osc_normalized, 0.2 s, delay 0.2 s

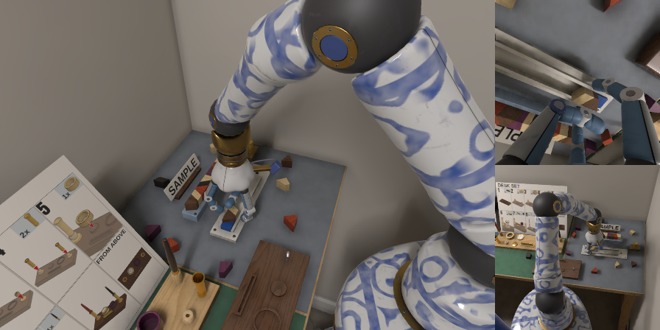R 431 -220 34, 1 0 -100, 32 95 0, 49, tips 0 28 102, 30 17 147, -30 17 147. Base. Camera 348 259 606, 8 -73 -67, -100 -9 -2

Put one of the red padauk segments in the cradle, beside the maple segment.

[-0.079, 0.015, 0.125, 0.002, 0.002, -0.383, 0.31, 0.000, 0.000, 0.000, 0.000, 0.000, 0.000, 0.000, 0.000, 0.000, 0.000, 0.000, 0.000]
